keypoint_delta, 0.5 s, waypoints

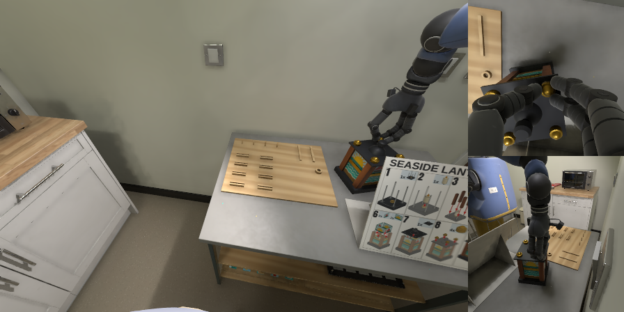R 566 422 567, 0 100 -1, 100 0 -9, 11, tips 0 -18 176, 15 16 178, -15 17 178. Base. Camera 612, 0 68 74, 100 0 0

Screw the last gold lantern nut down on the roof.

R503502501521499515477499485t500503499i500497499m500496499 B500500500
